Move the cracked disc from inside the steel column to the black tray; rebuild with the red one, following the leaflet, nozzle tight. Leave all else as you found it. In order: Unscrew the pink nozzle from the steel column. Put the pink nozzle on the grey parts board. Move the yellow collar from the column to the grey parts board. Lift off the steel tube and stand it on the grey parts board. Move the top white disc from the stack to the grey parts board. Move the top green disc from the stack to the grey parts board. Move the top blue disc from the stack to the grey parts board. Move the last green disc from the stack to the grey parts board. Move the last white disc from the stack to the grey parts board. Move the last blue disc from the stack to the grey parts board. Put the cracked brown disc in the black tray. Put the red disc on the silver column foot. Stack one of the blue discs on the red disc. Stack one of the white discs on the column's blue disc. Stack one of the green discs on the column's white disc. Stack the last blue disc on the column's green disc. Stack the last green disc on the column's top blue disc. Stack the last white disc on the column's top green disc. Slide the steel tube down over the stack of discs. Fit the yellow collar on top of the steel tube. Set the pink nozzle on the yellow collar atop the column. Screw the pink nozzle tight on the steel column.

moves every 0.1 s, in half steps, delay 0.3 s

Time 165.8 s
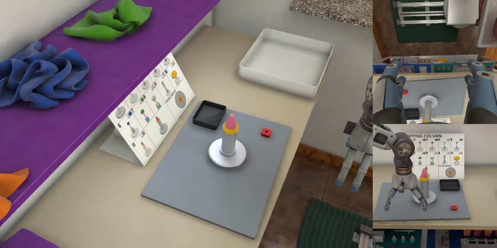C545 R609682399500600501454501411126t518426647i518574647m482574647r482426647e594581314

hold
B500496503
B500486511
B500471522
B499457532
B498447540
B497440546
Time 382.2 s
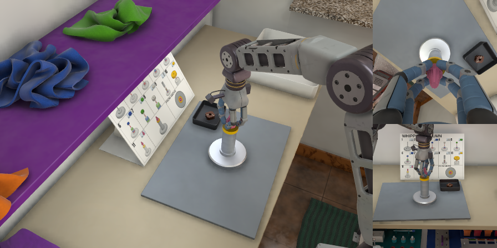C545 R533694453500600500471500596006t519488645i518511645m482511645r482488645e581596380

R500502500502618499500
R498502501502618499500
R498502501500618500500
R498502501500618500500
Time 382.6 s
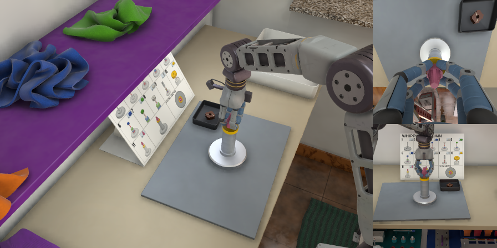C545 R533694453500600500553500585006t519488645i518511645m482511645r482488645e581596380

R498502501502618499500
R498502501502618499500
R498502501500618500500
R498502501500610500500
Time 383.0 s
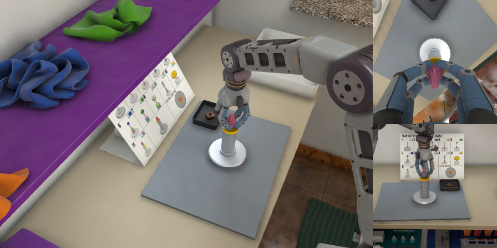C545 R533694453500600500599500516006t519489645i518511645m482512645r482488645e581596380

R498502501499570498500
hold
hold
hold
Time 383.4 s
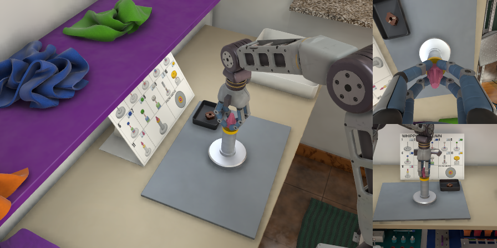C545 R533694453500600500578500437006t519489645i518511645m482512645r482489645e581596380

R498502501502498499500t500504498i500493497m500494498r500506497
R498502501502496499500t500499500i500499500m500499500r500501500
R498502501500494500500i500501500m500501500r500499500
R498502501500492500500t500499500
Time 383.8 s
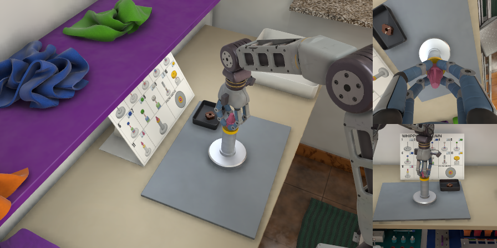C545 R533694453500600499570500429006t519489645i518511645m482512645r482489645e581596380

R500502500500492500500t500499500m500501500r500499500
R500502500501484502500t500498500i500500499m500501500r500499500
R500502500501446502500t500494500i500504500m500505500r500494500
R500502500500404500500t500493501i500507501m500508501r500492501
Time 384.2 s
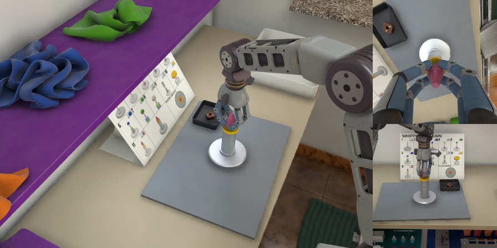C545 R533694453500600500574500432010t519488645i518514645m482514645r482487645e581596380

R500500500500382500500i500507501m500509501r500491501
R500498500498378501500t500497501r500496501
R500498500498378501500i500502501m500501501
R500500500498378501500
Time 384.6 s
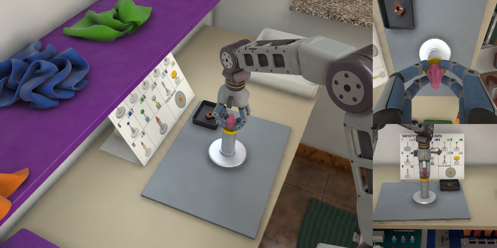C545 R533694453500600500597500474021t519481646i518519646m482519646r482481646e581596380

R500500500501378502500t499499500
R501500502501378502500m500499500
R500500500500378500500
R500500500498378501500
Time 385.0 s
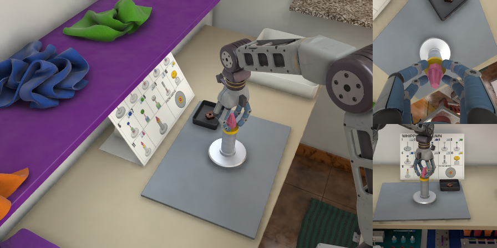C545 R533694453500600500581500559027t519479646i518522647m482522647r482478647e581596380

R500500500498378501500
R501498502498378501500
R500500500500378500500
R500500500501378502500
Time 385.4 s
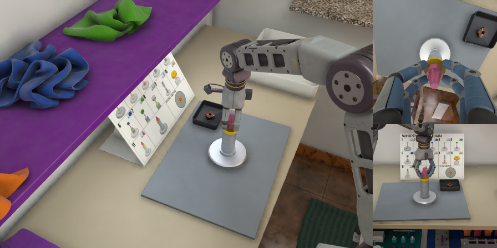C545 R533694453500600500505500600027t518479646i518522647m482522647r482478647e581596380

R500500500498378501500
R500498500498378501500
R498500501500378500500
R500500500501378502500
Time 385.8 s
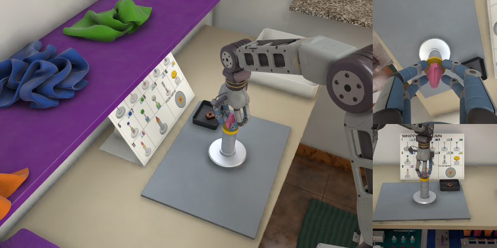C545 R533694453500600500425500566027t518479646i518522647m482522647r482478647e581596380

R500500500500378500500
R500498500498378501500
R500500500498378501500
R500500500500378500500
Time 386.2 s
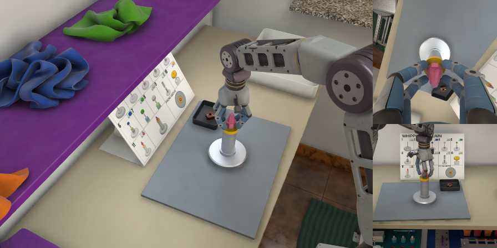C545 R533694453500600500401500483027t518479646i518522647m482522647r482478647e581596380

R500500500501378502500
R500500500500378503500
R500498500500378500500
R500500500500386500500
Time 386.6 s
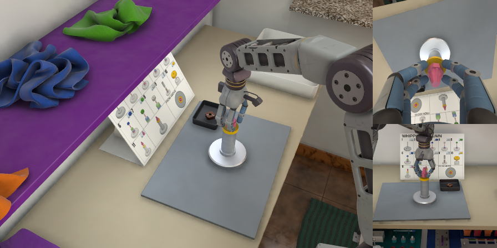C545 R533694453500600500451500413027t518479646i518522647m482522647r482478647e581596380

R500500500500426500500
R500500500
hold
R500500500500500500500
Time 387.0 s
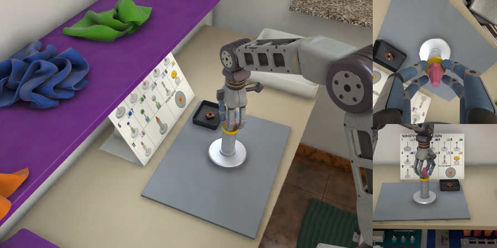C545 R533694453500600500532500405027t518479646i518522647m482522647r482478647e581596380

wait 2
R500500500500504500500t500501501i500497500m500498500r500502500
R500500500500506500500t500504501i500494500m500494500r500505500
R500500500500506500500
R500500500500506500500t500506500i500494500m500494500r500505500
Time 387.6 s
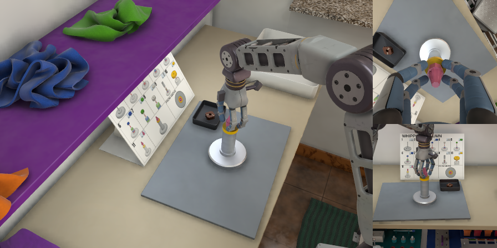C545 R533694453500600500536500407027t518479646i518522647m482522647r482478647e581596380

R500500500500508500500t500506500i500495500m500494500r500505500
R500500500500516500500i500499500r500505500
R500500500500554500500t500503499i500494498m500495498r500504499
R500500500500594500500t500505496i500490495m500491495r500508496
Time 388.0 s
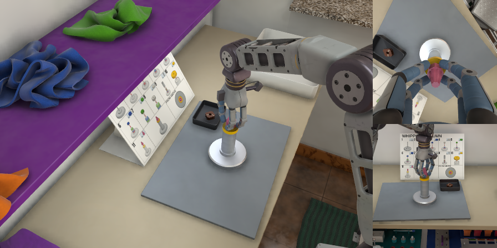C545 R533694453500600500532500405016t518484647i518516647m482516647r482484647e581596380

R500500500500616500500t500505497i500491496m500492496
R498500501502622499500t500505497i500491496m500492496r500507496
R498498501502624499500t500507497i500488495m500489495r500511495
R498498501500622500500t500509497i500485494m500487495r500513495
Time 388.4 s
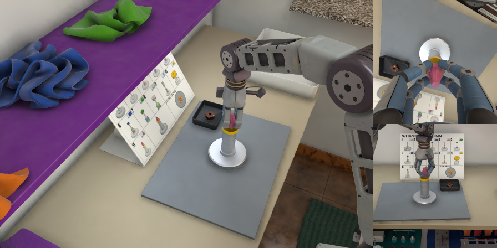C545 R533694453500600500485500401010t518488646i518513646m482512646r482487646e581596380

R498498501500622500500
R498498501499622498500
R498498501500622500500t500508496m500489495r500514494
R500498503502622499500
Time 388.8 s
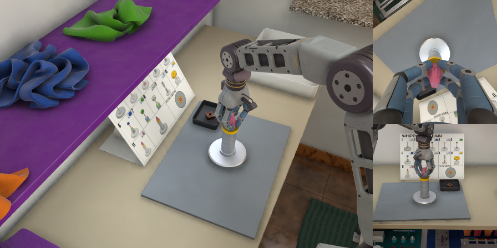C545 R533694453500600500413500450008t518489646i518513646m482511645r482487645e581596380

R501498502502624499500
R500498500500624500500
R500498500500622500500
R500498500499622498500
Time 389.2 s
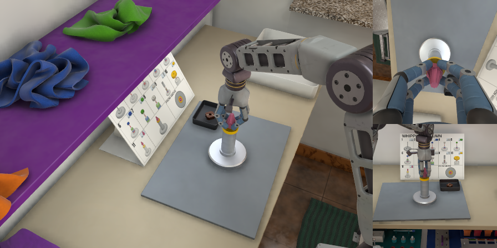C545 R533694453500600500407500536008t519488645i518512646m482510645r482487646e581596380

R498498501500622497500
R498498501502622499500
R500498500502622499500
R500498500500622500500
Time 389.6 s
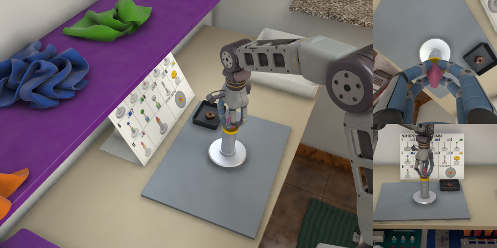C545 R533694453500600499470501595007t519489645i518512646m482510645r482487646e581596380

R498498501500622500500
R498498501502624499500
R498498501502624499500
R498498501502622499500
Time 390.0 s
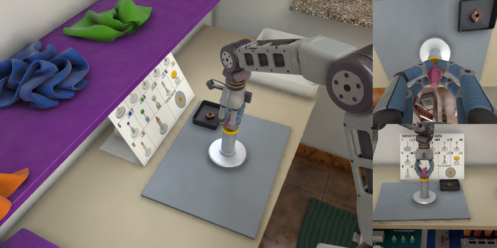C545 R533694453500600500555500583007t519489645i518512646m482510645r482487646e581596380

R498498501500622500500
R498498501500622500500
R498498501500622500500t499506498i501486494r501514494
R498498501500614497500i501486494r501514494
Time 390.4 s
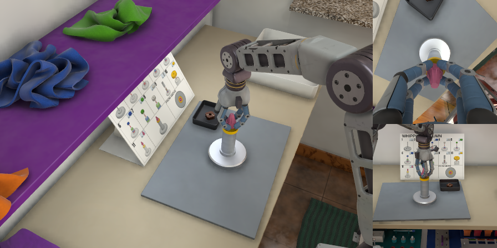C545 R533694453500600500600500509006t519489645i518512646m482511645r482487645e581596380

R498498501502574499500i501486494r501513494
R498498501500528500500t500507497i501486494m501489495r501514494
Ri501486493m501488495r501513494
Ri501486493m501488495r501513494
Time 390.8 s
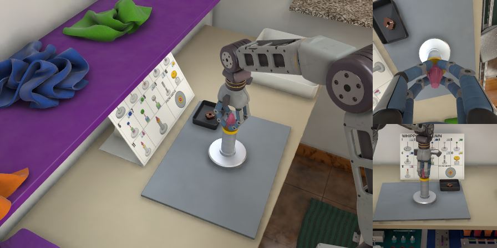C545 R533694453500600500574500432007t518489645i518512646m482511645r482488645e581596380

Rt500505498i501489495m501491497r501510496
R498498501500496500500t500501499i500496499m500497499r500504499
R498498501500494500500t500499500i500500501m500501500r500499500
R500498500500492500500
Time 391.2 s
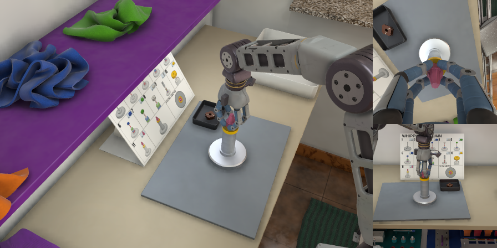C545 R533694453500600500570500428007t519490645i518512646m482511645r482488645e581596380

R500498500500492500500t500499500i500500499
R500500500500492500500t500499500i500500499m500501500r500499500
R500500500500484500500t500496500i500502499m500503500r500497500
R500500500500446500500t499491501i500506500m500508500r500493500
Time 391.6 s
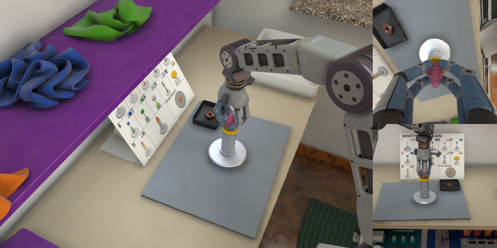C545 R533694453500600500573500431010t519488645i518515647m482513646r482486646e581596380

R500500500501404502500t499491501i500507500m500509500r500492500
R500500500500382503500m500509501r500495501
R500500500498378501500i500502500m500504500r500499500
R500500500500378500500m500500501
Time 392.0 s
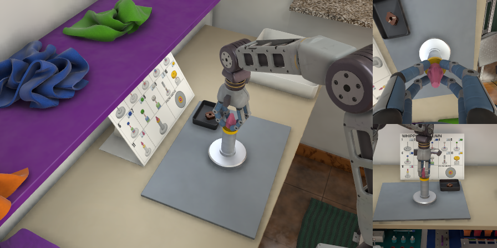C545 R533694453500600500589500454021t518482646i518519646m482517646r482481646e581596380

R500500500500378500500r500501500
R500500500498378501500
R500500500498378501500
R501500502500378503500
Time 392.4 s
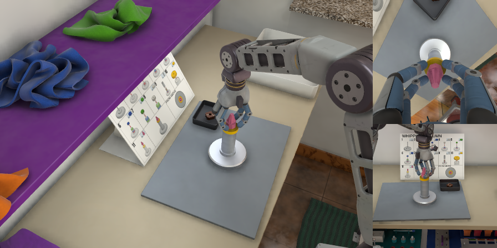C545 R533694453500600500592500540028t518478646i518522646m482523647r482479646e581596380

R500500500501378502500
R500500500500378500500
R500500500500378500500
R500500500498378501500
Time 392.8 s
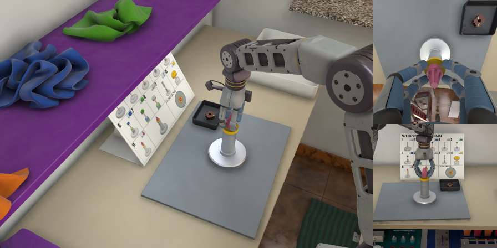C545 R533694453500600500527500596028t518478646i518522646m482522647r482479646e581596380

R500500500498378501500
R500500500500378500500
R500500500500378500500
R500500500498378501500
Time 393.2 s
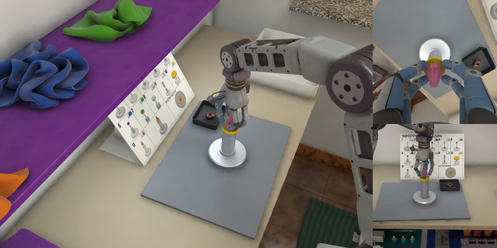C545 R533694453500600500442500581028t518478646i518522646m482522647r482479646e581596380

R500500500498378501500
R500500500500378503500
R500500500501378502500
R500500500500378500500
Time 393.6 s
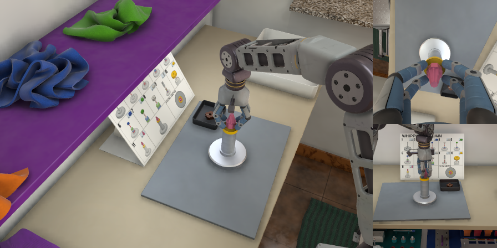C545 R533694453500600500400500506028t518478646i518522646m482522647r482479646e581596380

R500500500500378500500
R500500500500378500500
R500500500500378500500
R500500500498376501500
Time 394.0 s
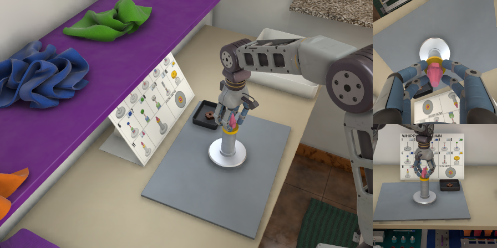C545 R533694453500600500433500426028t518478646i518522646m482522647r482479646e581596380

R500500500498386501500
R500500500500428500500
R500500500500472500500
hold
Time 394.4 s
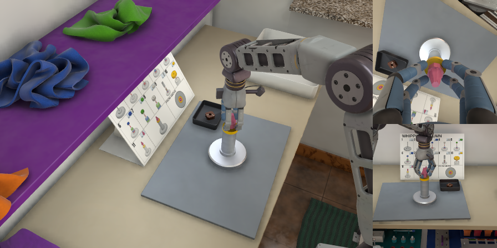C545 R533694453500600500516500401028t518478646i518522646m482522647r482479646e581596380

hold
R500500500500504500500t500501500i500499500m500497499r500501500
R500500500500506500500t500504500i500495500m500494499r500504500
R500500500500506500500t500508500i500492500r500504500
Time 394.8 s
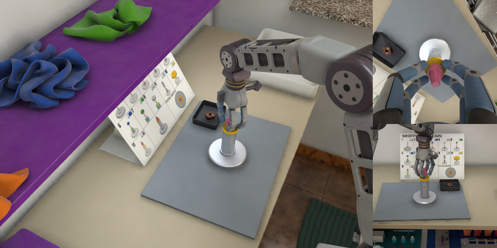C545 R533694453500600500537500407028t518478646i518522646m482522647r482479646e581596380

R500500500500506500500t500504500i500495500m500495500r500504500
R500500500500508500500t500504500i500495500m500496500r500504500
R500500500500516500500t500504500i500496500m500501500r500504500
R500500500500554500500t500502500i500499500m500499500r500502500
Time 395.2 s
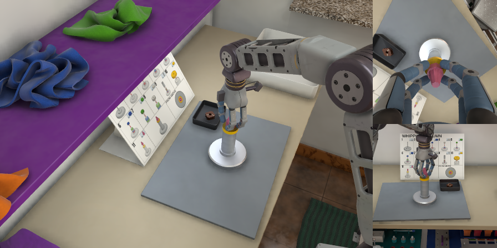C545 R533694453500600500533500406017t518484646i518517647m482517646r482482646e581596380

R500500500502596499500t500503498i500494497m500492497r500505498
R500500500502616499500t500507497i500489495m500486495r500510496
R498500501502622499500t500511496i500484493m500482493r500515494
R498498501500622500500t500510496i500484494r500515494
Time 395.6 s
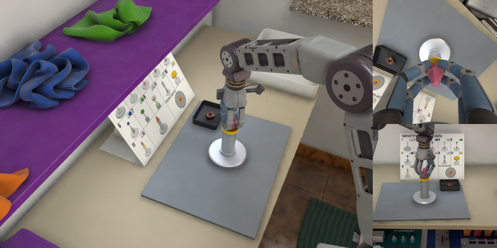C545 R533694453500600500506500400013t518486647i518514647m482517647r482486646e581596380

R498498501500622500500
R498498501500622500500t500509496m500486494
R498498501502624499500
R500498503502624499500
